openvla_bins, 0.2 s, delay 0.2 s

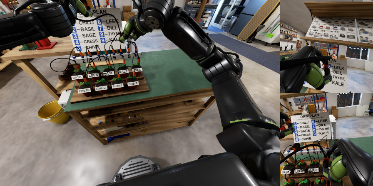R -84 -240 417, -68 34 65, 12 -82 56, 2, tips 19 34 106, 18 57 108, 7 45 62, -10 43 56, -22 42 50. L -215 -361 391, 32 -41 86, 60 79 15, 2, tips 18 -34 106, 18 -57 108, 7 -45 63, -10 -43 56, -21 -41 51. Base. Camera 494, 0 -67 -74

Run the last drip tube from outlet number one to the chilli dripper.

108 116 120 127 130 132 0 128 128 128 128 128 128 128 128 128 128 128 128 128 128 128 97 140 148 111 132 111 0 128 128 128 128 128 128 128 128 128 128 128 128 128 128 128 128 128 128
